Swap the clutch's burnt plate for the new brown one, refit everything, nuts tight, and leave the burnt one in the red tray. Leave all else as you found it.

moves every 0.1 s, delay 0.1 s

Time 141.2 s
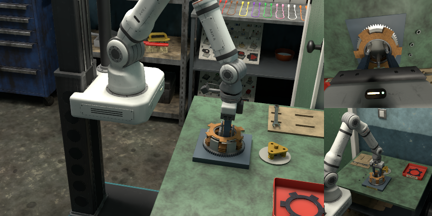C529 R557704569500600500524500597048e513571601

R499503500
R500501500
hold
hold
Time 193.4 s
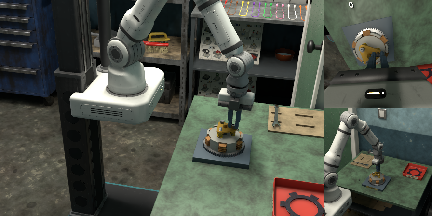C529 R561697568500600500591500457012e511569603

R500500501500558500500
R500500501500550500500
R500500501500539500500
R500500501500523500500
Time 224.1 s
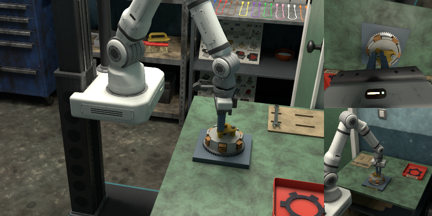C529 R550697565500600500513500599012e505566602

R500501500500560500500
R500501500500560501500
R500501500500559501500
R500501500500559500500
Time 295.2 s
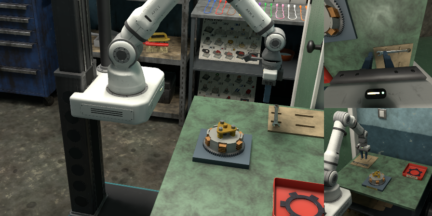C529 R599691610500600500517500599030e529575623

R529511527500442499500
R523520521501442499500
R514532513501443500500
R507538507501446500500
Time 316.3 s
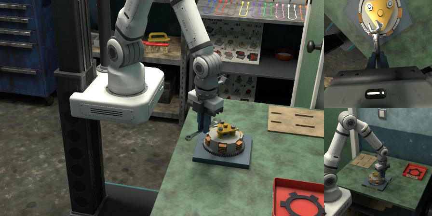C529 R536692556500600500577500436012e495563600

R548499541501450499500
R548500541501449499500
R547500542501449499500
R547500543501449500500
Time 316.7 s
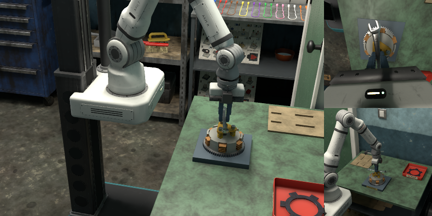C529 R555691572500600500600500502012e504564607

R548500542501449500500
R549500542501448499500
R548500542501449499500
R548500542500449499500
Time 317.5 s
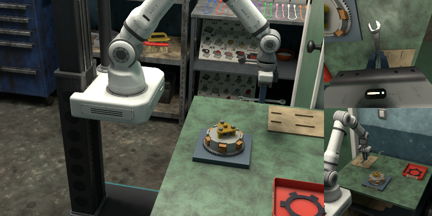C529 R595691607499600500510500600012e524572621

R545506540501447499500
R536519533501445499500
R526534523500444499500
R513548511500447499500
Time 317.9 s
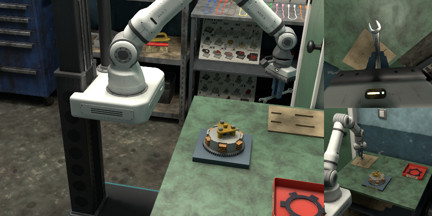C529 R611697621500600500438500579012e536581628

R504551504501453499500
R499542500501466500500
R499527499500478500500
R500515499
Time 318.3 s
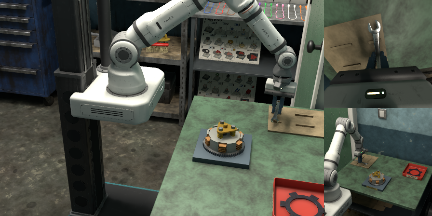C529 R614715623500600501405499531012e546593628

R499509499500497499500
R500505499
R500502500500500500500
hold
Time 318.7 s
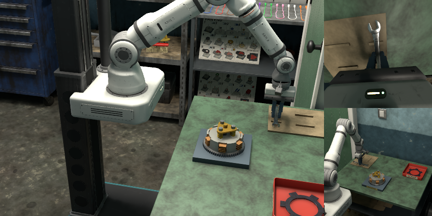C529 R614719623500600500403500526012e548595628

hold
R499500500500500500517
hold
hold
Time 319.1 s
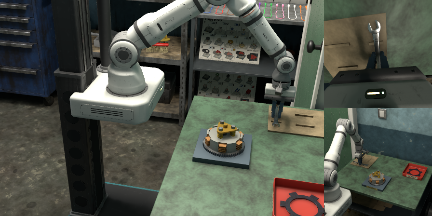C529 R614719623500600500403500526015e548595628

hold
hold
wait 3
R500489500
R500476500
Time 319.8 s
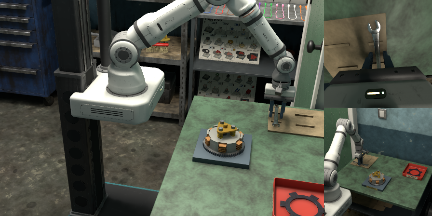C529 R614719623500600500403500526029e548595628

R497461500
R493453501
R485447501
R478447502
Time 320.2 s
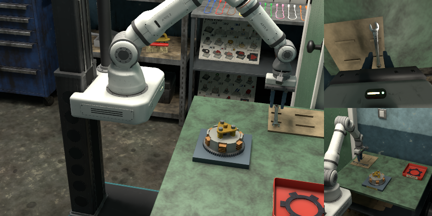C529 R612705623500600500403500526029e542587629

R478457501
R484470501
R492485500
hold
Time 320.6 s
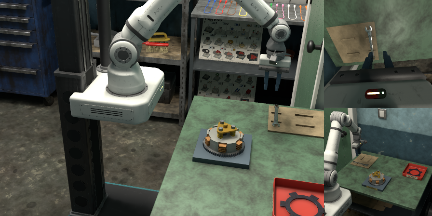C529 R604687624500600500403501526029e529575630

hold
hold
hold
hold
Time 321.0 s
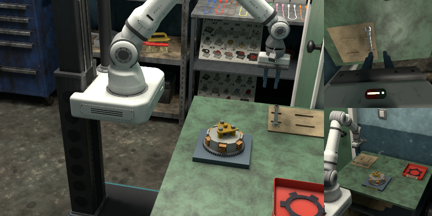C529 R604686624500600500403500526029e528574630

hold
hold
hold
hold
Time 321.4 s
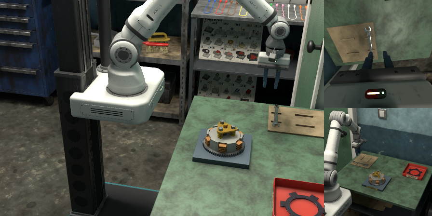C529 R604686624500600500403500526029e528574630

hold
hold
hold
hold
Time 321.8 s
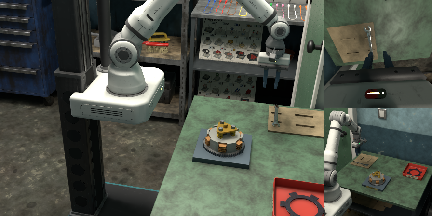C529 R604686624500600500403500526029e528574630

done
